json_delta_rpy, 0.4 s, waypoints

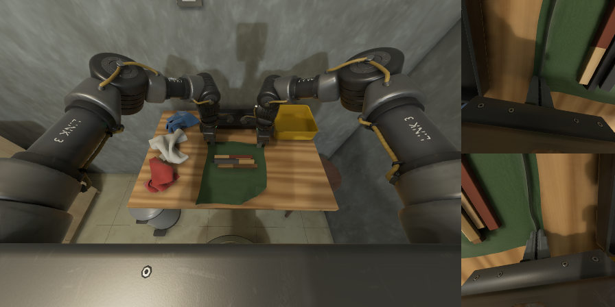R 583 -135 17, 0 0 -100, 100 -6 0, 2. L 598 85 18, 0 -1 -100, -100 6 0, 2. Base. Head 0 55. Camera 123 0 601, 57 0 -82, 0 -100 0

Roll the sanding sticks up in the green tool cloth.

{"right": {"position": {"x": 20.4, "y": -1.0, "z": 0.1}, "rotation": {"roll": 0.0, "pitch": -0.1, "yaw": -0.1}}, "left": {"position": {"x": 19.3, "y": -0.4, "z": -0.2}, "grip": 0.05}}
